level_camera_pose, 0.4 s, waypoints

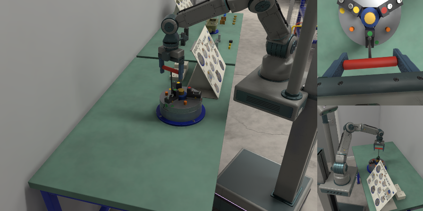R 35 595 1167, 0 100 -1, 76 0 -65, 95. Base. Camera 1679, -2 55 84, 100 4 0
R509649542500600499576500435095 B500500500

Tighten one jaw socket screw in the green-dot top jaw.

R509647542500600499600500506085
